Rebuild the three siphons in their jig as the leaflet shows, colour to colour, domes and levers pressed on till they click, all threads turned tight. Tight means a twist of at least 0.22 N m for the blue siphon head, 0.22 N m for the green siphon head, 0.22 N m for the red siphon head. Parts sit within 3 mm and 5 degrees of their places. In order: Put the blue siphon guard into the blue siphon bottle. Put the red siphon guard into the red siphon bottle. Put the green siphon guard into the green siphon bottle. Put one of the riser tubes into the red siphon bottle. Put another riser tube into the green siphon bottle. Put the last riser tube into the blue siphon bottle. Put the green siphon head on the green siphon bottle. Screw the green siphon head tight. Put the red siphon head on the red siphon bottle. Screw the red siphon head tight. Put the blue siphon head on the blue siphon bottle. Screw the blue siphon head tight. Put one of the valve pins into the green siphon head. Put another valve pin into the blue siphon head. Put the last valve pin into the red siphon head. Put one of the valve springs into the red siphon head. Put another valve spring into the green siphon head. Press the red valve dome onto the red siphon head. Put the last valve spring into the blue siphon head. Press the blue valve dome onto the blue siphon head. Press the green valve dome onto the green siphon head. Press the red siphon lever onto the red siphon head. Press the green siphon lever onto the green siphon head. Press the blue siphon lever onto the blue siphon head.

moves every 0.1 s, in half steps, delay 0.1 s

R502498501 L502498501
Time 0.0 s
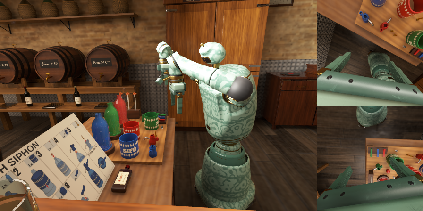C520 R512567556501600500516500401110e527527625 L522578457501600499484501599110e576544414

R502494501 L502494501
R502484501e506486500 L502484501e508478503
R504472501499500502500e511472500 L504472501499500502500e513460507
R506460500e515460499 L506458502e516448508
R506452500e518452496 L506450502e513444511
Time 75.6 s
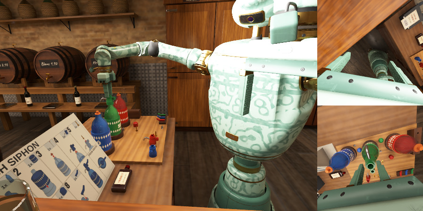C520 R434569491501600500503500600036e498509523 L551535318501600499445501583110e622493313

R502498501500390500500
R502500501500392500500
R500500500500392500500
R500500500500390500500
R502498501500390500500e501500503
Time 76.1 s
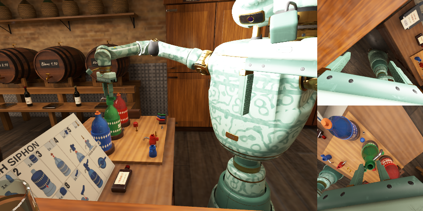C520 R434569491501600501418500557036e498507523 L551535318501600499444501583110e622493313

R502498501500392500500
R501500503500392500500
R500498500500392500500
R500498500500390500500e500500500
R502500501501390498500
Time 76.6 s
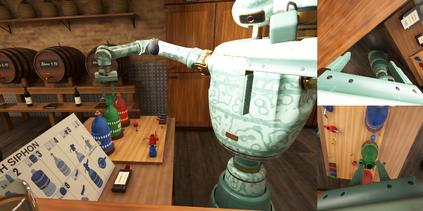C520 R434569491500600501408500462036e498506523 L551535318501600499445501583110e622493313

R502500501501392498500
R500498500500398500500
R500498500500436500500
R502500501500476500500
hold
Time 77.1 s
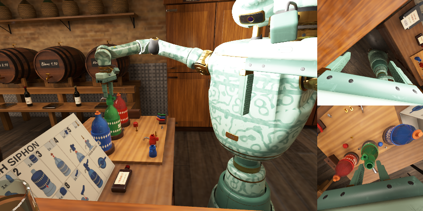C520 R434569491501600501461501408036e498505522 L551535318501600499444501583110e622493313

R500498500500500500464
R500498500
hold
hold
R502498501500508500500
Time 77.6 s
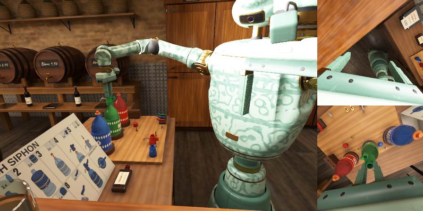C520 R434569491501600501462501408020e498505522 L551535318501600499445501583110e622493313

R502500501500544500500e499508504
R501500498500584500500
R500500500500604500500
R500500500500608500500
R500500500499608502500e499508504
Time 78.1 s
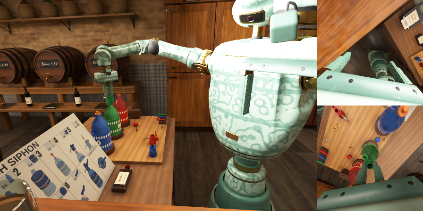C520 R434569491501600501416501446019e498506522 L551535318501600499444501583110e622493313

R500500500499608502500
R500500500499608502500
R500500500499608502500
R500500500499608502500e499508504
R500500500499608502500
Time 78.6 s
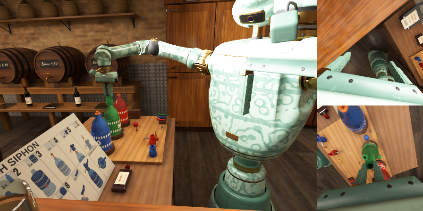C520 R434569491501600501408501540019e498507523 L551535318501600499444501583110e622493313

R500500500499610502500
R500500500500610500500
R500500500500608500500e499508502
R500500500500608500500
R500500500499608502500
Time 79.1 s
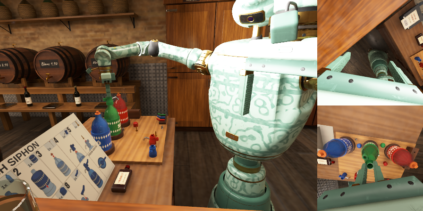C520 R434569491501600501483499599019e498508523 L551535318501600499445501583110e622493313

R500500500499608502500
R500500500500608500500e499508502
R500500500500610500500
R500500500500610500500
R500500500500608500500
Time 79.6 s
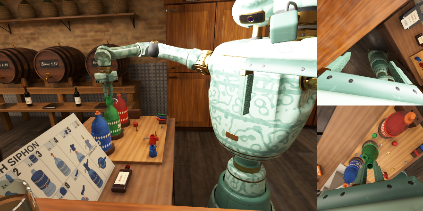C520 R434569491501600501574499568019e498510524 L551535318501600499445501583110e622493313

R500500500500608500500e499510502
R500500500500608500500
R500500500500608500500
R500500500499608502500
R502500501499610502500
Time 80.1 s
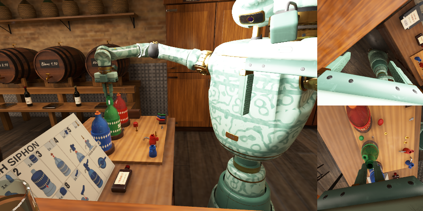C520 R434569491501600501597499476019e497511524 L551535318501600499445501583110e622493313

R500500500500608500500e499508502
R500500500500608500500
R500500500500602500500
R502500501499564502500
R500500500500524500500
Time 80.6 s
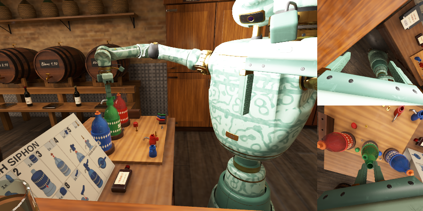C520 R434570491501600501538500407019e497512524 L551535318501600499444501583110e622493313

R500500500500504500500
hold
hold
R500500500500500500517
hold
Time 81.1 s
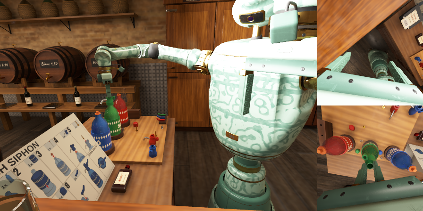C520 R434570491501600501534500406020e497512524 L551535318501600499445501583110e622493313

hold
hold
R502498501500492500500
R502498501500456500500
R502498501500416500500
